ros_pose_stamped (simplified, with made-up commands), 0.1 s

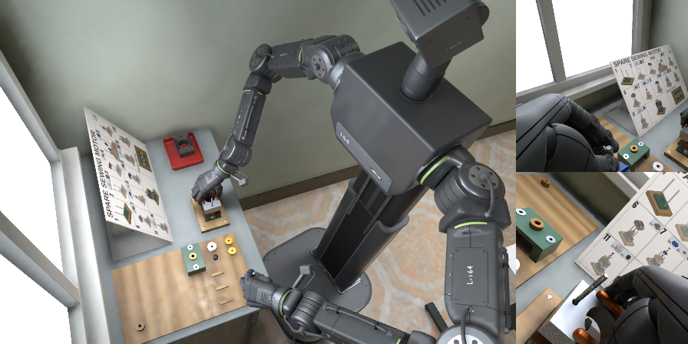R 392 -278 98, 1 4 -100, 99 -14 1, 51, tips 12 8 105, 18 71 106, 3 71 106, -10 71 103, -23 70 92. L 444 64 293, -25 -57 -78, -86 51 -10, 1, tips 13 -31 105, 21 -45 106, 5 -45 106, -9 -36 47, -18 -35 43. Base. Camera 661 303 1220, -34 -44 -83, -85 52 8
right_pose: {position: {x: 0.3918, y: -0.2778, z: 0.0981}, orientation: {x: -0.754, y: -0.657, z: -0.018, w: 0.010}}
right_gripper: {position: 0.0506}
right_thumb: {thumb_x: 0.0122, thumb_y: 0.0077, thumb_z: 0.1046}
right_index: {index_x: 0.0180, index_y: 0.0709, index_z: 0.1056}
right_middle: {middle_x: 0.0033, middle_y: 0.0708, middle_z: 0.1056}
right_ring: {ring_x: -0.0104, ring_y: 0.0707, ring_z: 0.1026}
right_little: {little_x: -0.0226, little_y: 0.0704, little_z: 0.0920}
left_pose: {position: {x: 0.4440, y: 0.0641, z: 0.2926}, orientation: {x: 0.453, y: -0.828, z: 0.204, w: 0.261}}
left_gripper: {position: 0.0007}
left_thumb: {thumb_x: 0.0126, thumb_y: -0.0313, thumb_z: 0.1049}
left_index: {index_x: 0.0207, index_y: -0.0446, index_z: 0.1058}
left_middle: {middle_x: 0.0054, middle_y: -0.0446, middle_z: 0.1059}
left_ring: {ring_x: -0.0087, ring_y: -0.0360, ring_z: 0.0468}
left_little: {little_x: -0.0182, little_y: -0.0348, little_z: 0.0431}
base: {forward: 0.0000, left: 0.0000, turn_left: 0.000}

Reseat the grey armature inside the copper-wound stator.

right_pose: {position: {x: 0.3907, y: -0.2777, z: 0.0923}, orientation: {x: -0.754, y: -0.657, z: -0.019, w: 0.009}}
right_gripper: {position: 0.0359}
right_thumb: {thumb_x: 0.0122, thumb_y: 0.0277, thumb_z: 0.1026}
right_index: {index_x: 0.0170, index_y: 0.0589, index_z: 0.1046}
right_middle: {middle_x: 0.0041, middle_y: 0.0638, middle_z: 0.1046}
right_ring: {ring_x: -0.0104, ring_y: 0.0686, ring_z: 0.1025}
right_little: {little_x: -0.0228, little_y: 0.0707, little_z: 0.0920}
left_pose: {position: {x: 0.4434, y: 0.0641, z: 0.2935}, orientation: {x: 0.453, y: -0.828, z: 0.205, w: 0.261}}
left_gripper: {position: 0.0000}
left_thumb: {thumb_x: 0.0156, thumb_y: -0.0432, thumb_z: 0.1010}
left_index: {index_x: 0.0191, index_y: -0.0391, index_z: 0.1038}
left_middle: {middle_x: 0.0050, middle_y: -0.0395, middle_z: 0.1034}
left_ring: {ring_x: -0.0089, ring_y: -0.0354, ring_z: 0.0471}
left_little: {little_x: -0.0176, little_y: -0.0340, little_z: 0.0438}
